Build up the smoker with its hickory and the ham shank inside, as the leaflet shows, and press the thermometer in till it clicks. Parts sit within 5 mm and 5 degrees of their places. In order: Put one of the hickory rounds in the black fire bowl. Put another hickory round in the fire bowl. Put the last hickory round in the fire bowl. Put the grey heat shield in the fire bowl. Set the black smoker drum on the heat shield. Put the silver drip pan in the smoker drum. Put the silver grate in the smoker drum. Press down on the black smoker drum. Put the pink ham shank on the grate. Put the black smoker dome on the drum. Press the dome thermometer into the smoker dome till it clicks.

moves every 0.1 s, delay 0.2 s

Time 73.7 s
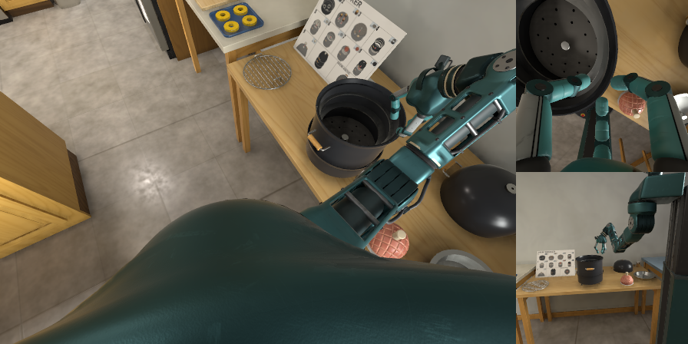C563 R598619343506599513553508416012t500480648i510506646m490506646e559600288

R535509456505516492500
R533509455505516493500
R531509454504516494500
R529509453503517495500m498501500
R527509452503517496500
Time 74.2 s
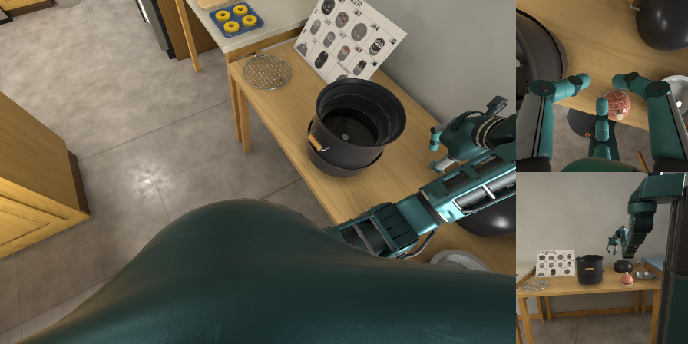C563 R616622323522596519531511406035t500473653i522513652m478513652e560609274

R526508451502517497500
R524508450501516499500
R522509449501516500500
R521510448500516501500
R520510448500516501500
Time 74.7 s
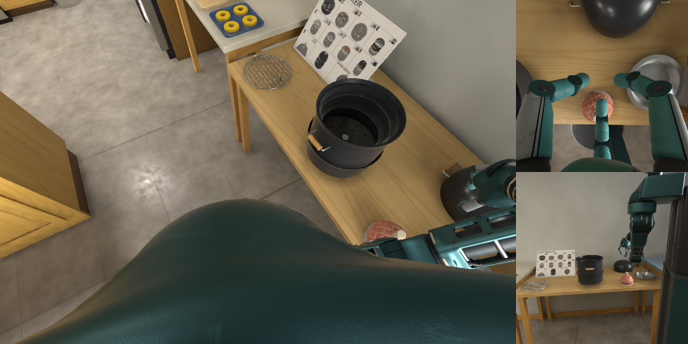C563 R631627297532593515502515401038t500472653i523513653m476514652e560614260

R518512449500515502500
R517517450500514502500
R517524453500513502500
R515531457500513501500
R512539465500512500500
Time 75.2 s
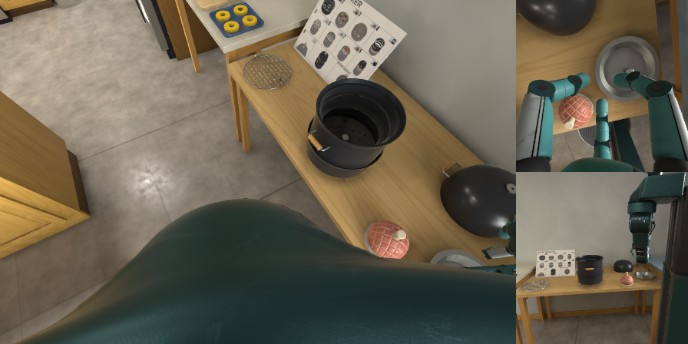C563 R641634270532594507475515405038t500472653i523513653m476514652e561615248

R509544474500510500500
R505541485501507500500
R502532493501505499500
R500518498
hold
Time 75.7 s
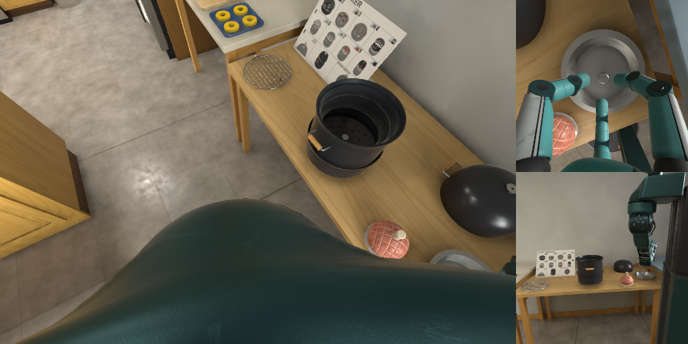C563 R647653253531595502456516411038t500472653i523513653m476514652e558617242

hold
hold
hold
R499512501
R499523501
R499529500500501499500
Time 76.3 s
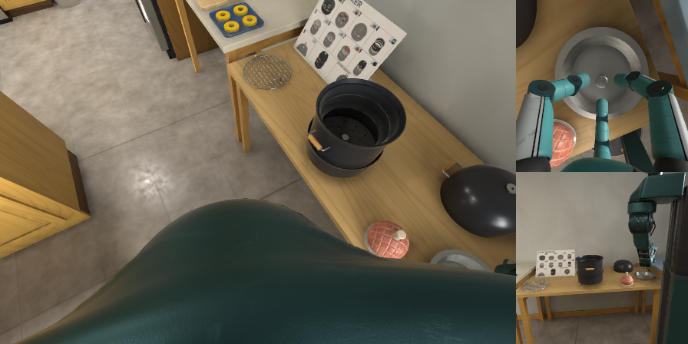C563 R647658252532595501455517412038t500472653i523513653m476514652e556619242

R499527500
R499523500500500500500
R500517500
R501509500
hold
